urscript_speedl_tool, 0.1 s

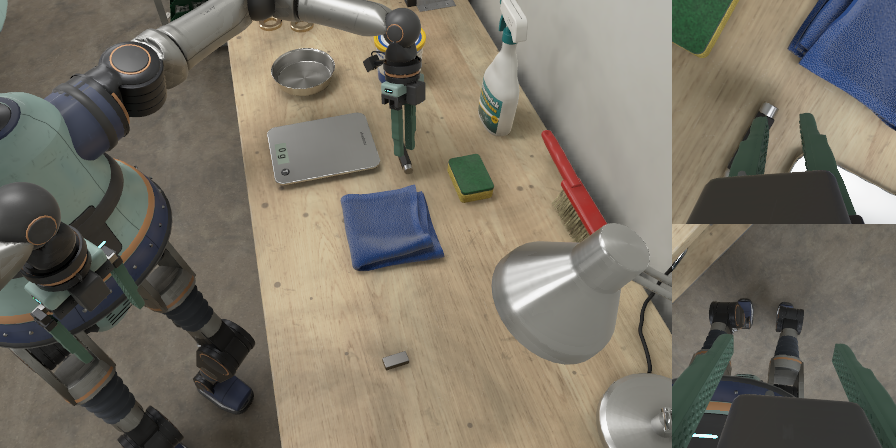R -333 652 348, 0 100 0, -56 0 -83, 80. L 83 819 812, 3 94 -33, -67 -22 -70, 24. Camera 889, -5 79 61, 100 6 0

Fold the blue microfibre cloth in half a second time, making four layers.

speedl(in_tool([0.000, 0.000, 0.000, 0.00, 0.00, 0.00]), a=5) # right
rq_move(0) # right
speedl(in_tool([0.017, 0.010, 0.015, -0.26, 0.18, -0.55]), a=5) # left
rq_move(177) # left
